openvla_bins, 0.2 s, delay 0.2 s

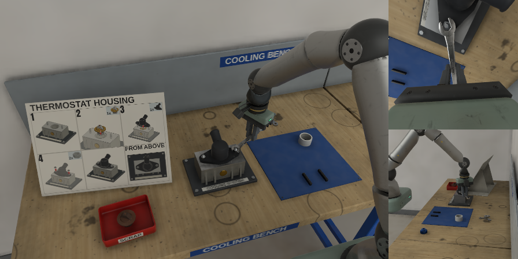R 199 21 1054, 0 74 68, -70 -48 53, 13. Camera 1657, -1 -75 -66

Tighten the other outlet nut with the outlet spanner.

134 138 117 129 161 156 1
